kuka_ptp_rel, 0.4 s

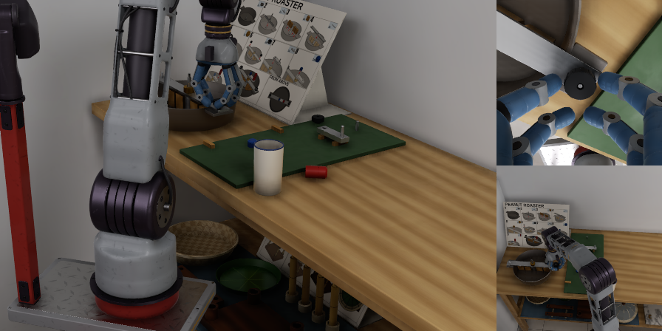R joints 2 10 103 0 71 96, 780 -15 86, -6 0 -100, -13 -99 1, 34, tips 18 -24 146, 18 26 146, -18 12 143, -18 -12 143. Torso joints 173. Camera -901 -531 656, 89 23 -38, 26 -97 2

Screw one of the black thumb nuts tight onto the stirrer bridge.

PTP_REL {A1 -0.06, A2 0.23, A3 -0.28, A4 -3.25, A5 -0.78, A6 -47.77}
GRIP(38.2)
SET_thumb({thumb_x 0.0, thumb_y 0.9, thumb_z 1.0})
SET_index({index_x 0.0, index_y -1.9, index_z -0.5})
SET_middle({middle_x 0.0, middle_y 6.8, middle_z 1.6})
SET_ring({ring_x 0.0, ring_y -6.7, ring_z 1.6})
